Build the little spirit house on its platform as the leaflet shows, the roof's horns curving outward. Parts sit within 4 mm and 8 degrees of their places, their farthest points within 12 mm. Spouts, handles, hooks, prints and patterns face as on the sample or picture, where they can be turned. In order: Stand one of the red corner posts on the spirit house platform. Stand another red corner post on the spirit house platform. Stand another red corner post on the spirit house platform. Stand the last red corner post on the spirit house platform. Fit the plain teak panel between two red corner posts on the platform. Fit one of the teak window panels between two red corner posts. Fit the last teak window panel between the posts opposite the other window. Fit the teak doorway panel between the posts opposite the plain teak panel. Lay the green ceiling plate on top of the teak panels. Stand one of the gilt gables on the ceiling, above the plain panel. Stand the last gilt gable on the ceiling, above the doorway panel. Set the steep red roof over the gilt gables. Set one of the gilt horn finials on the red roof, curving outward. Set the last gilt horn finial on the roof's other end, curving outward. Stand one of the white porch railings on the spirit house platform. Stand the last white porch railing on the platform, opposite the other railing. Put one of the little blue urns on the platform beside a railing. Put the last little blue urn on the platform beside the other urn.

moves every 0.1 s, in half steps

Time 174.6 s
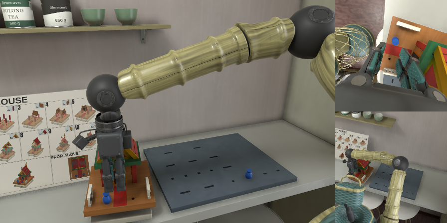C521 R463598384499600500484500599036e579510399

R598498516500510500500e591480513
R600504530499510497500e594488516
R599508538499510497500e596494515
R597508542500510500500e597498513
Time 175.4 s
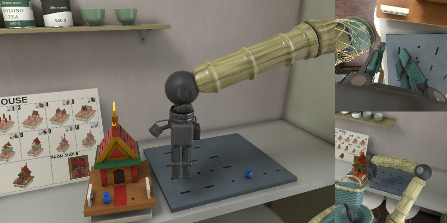C521 R508600401498600500500500600036e622508404

R596508546501510498500e591510498
R594506545499510497500e592514496
R593506547499510497500e591516493
R591506546501510498500e588516490
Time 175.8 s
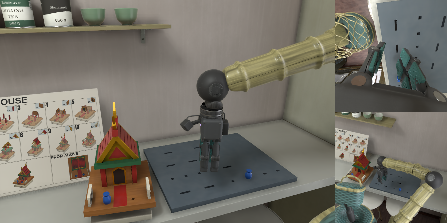C521 R529601411499600499508501600039e643511403

R583506540501508498500e577516489
R569506531501506498500e564516490
R548504524501506498500
R530502516
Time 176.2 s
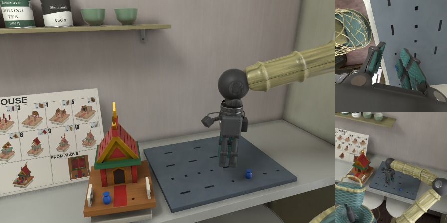C521 R543602418499600500513500599039e658515401

R515502507
hold
hold
hold
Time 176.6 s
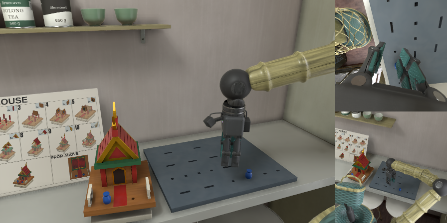C521 R544603418499600500513500599039e659515400

hold
hold
R498498499
hold
R498500499
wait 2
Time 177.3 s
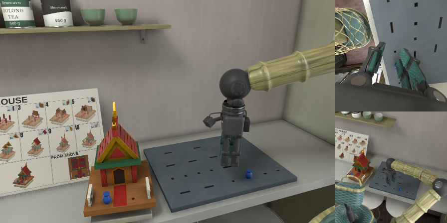C521 R544603418500600500513500599039e659515400

hold
Re493484490
Re486466478
Re483458470
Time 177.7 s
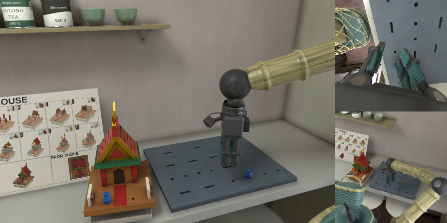C521 R544603418500600500513500599039e658511398

Re485468475
hold
hold
hold
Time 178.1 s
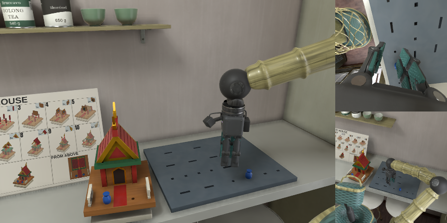C521 R544603418500600500513500599039e656507395

hold
R511502505500502500500
R525506512500504500500
R546510521500504500500
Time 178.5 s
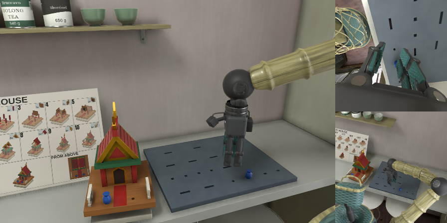C521 R546603419499600500514500599039e658508395

R559516529500506500500
R568530533500508500500e559528496
R570544534500508500500e557534500
R550546525e536528503
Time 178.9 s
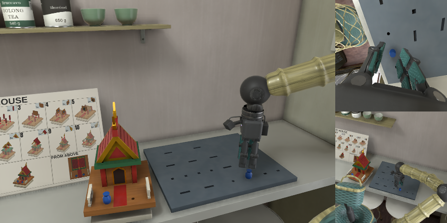C521 R562611427499600499520501598039e670513394

R525542512e514520508
R507528503e501510507
R500512500e497502503
Re497500501
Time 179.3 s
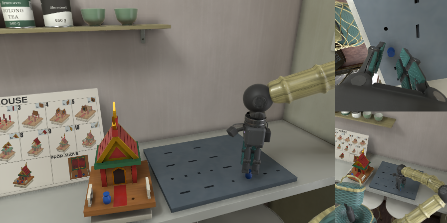C521 R564616428499600500520501598039e672516395

R500500500
hold
hold
R498512499
R498524499
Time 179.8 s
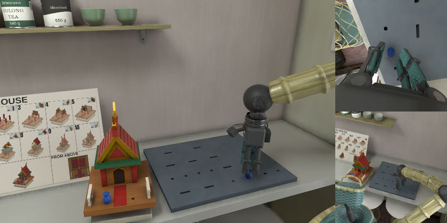C521 R564616428499600500520500598039e672517395

R498532499500502500500
R500534500
R500524500
R498512499
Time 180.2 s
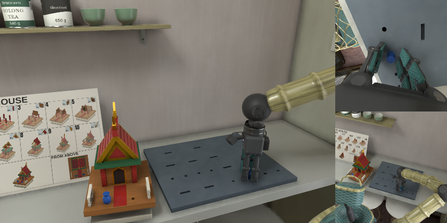C521 R564623428499600500521500598039e670518397

hold
hold
R500498500500500500461
Re504506502
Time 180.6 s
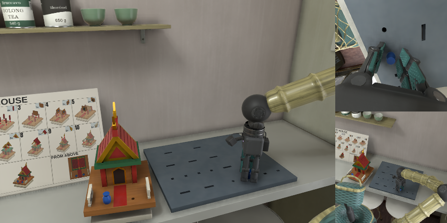C521 R564624428499600500521500598035e670518397

hold
hold
hold
R499486497
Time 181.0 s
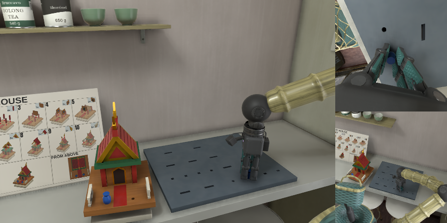C521 R564624428499600500521500598018e670519398

R499470497
R492444494501498498500
R479424488e495474482
R456426476498494499500
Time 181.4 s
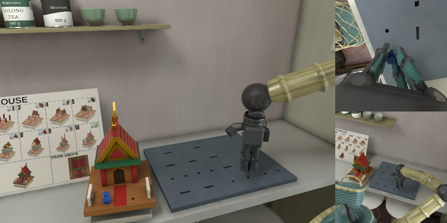C521 R562613427500600500520500598018e671514394

R436438462498490499500
R420456453500488500500
R413466449500490500500e431470506
R411476449500490500500e427478511
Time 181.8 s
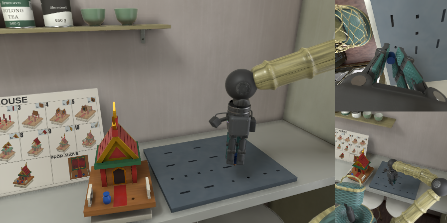C521 R546602417500600500512500599018e657506394

R413484449499488502500e424480512
R410490446499488502500e419480509
R410492446499490502500e418482507
R409492448499488502500e414484505
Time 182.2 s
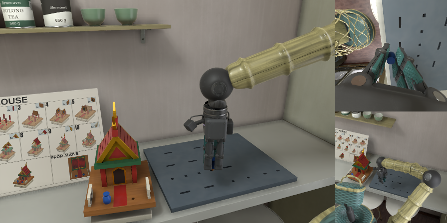C521 R527599406500600500504500600018e639502395

R408490451499488502500e412486504
R407492453499490502500e411490503
R404492456499490502500e410494501
R404492461499488502500e408498500
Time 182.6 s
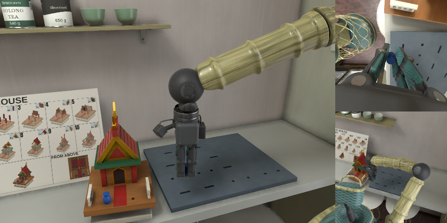C521 R506597395500600500495500600018e619499396

R403492467500488500500e408504500
R400492474500490500500e406508499
R399498480499490502500e408514500
R407518486499490502500e412522504
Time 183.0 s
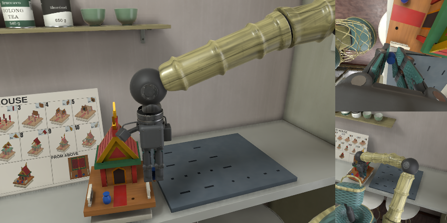C521 R484596389501600499487501599018e598500395

R421538490501490503500e418528507
R448546494501494503500
R477542498
R496528500
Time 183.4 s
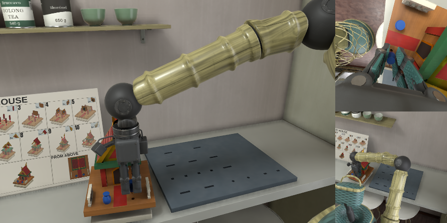C521 R472605388500600499482501598018e585505397

R502514501
R500506500
R500502500
hold
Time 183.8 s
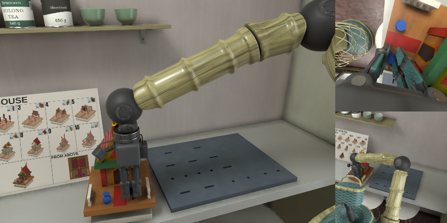C521 R472607388500600499482501598018e584506397

hold
hold
hold
R500502500500498500500
R500506500
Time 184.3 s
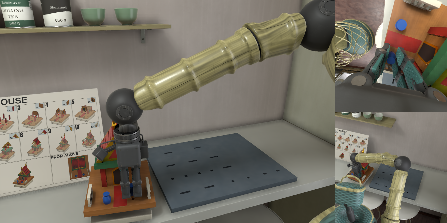C521 R472607388500600499482500598018e584506397

R500512500
R500514500
R498516499
R499516497
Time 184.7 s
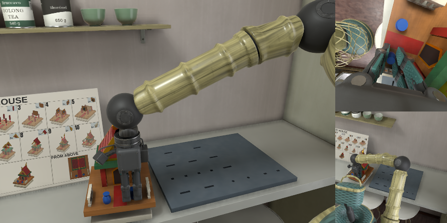C521 R472610388500600499482501598018e583507398

R501516498
R500514500e498510510
R500514500e498512510
Re498508504
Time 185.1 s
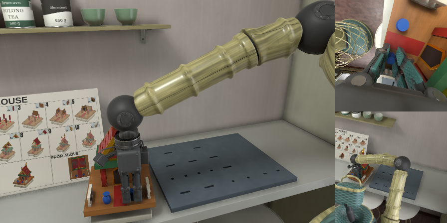C521 R472611388500600499482501598018e583508399

hold
hold
R500508500
R500502500
R500500500
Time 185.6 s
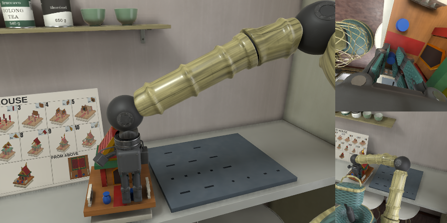C521 R472611388500600499482501598018e583508398

R500500500500500500518
hold
hold
hold
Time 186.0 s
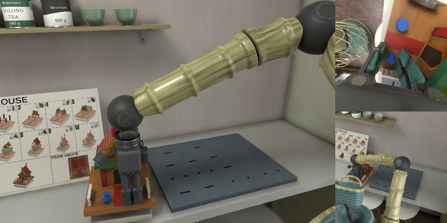C521 R472611388500600499482501598036e583508398

R500496500
R500484500
R503466499
R511438494
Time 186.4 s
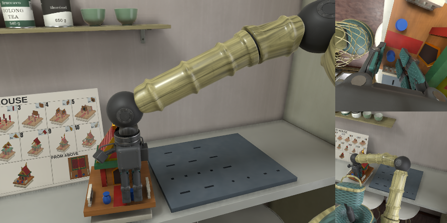C521 R472607388500600499482501598036e584506397

R526418492500500500513e543470487
R553422485e567468489
R575436479498500499517e581466486
R570456481e571474488
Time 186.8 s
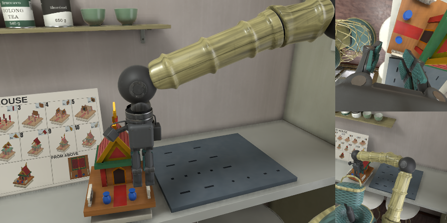C521 R480593385499600499482500598053e598499394

R553470485e554482492
R531488490e531492494
R515496496e514498498
R505500498e504500502
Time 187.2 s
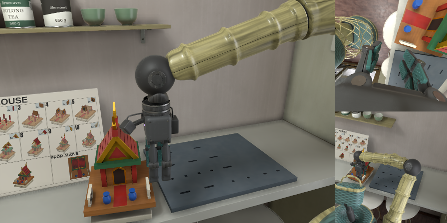C521 R491587382499600499482501598055e606497393

Re499500502
hold
hold
hold
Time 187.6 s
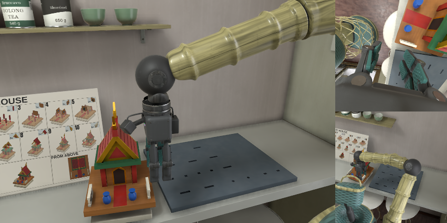C521 R491587382500600499482501598055e606497393

hold
hold
hold
hold
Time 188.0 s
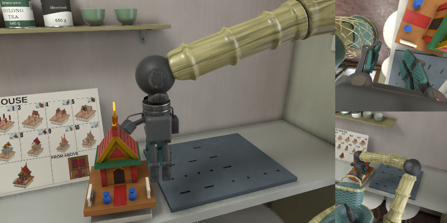C521 R491587382500600499482501598055e606497393

done
